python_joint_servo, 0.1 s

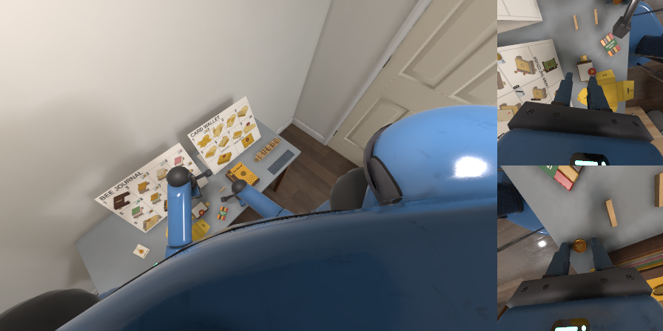R joints -27 -7 84 0 -78 108, 346 -81 17, 0 0 -100, 99 15 0, 42. L joints -19 -4 117 0 -109 110, 402 105 217, 8 -3 -100, -100 -2 -8, 30. Torso joints 845. Base. Camera 90 -23 951, 43 -17 -89, -37 -93 0
right.servo_j([-0.470, -0.114, 1.470, -0.001, -1.355, 1.888])
right.gripper.move(0.042)
left.servo_j([-0.331, -0.061, 2.047, 0.002, -1.895, 1.919])
left.gripper.move(0.030)
torso.move(0.845)
base.move(0.000, 0.000, 0.000)

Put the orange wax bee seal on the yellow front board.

right.servo_j([-0.470, -0.113, 1.468, -0.001, -1.354, 1.888])
right.gripper.move(0.002)
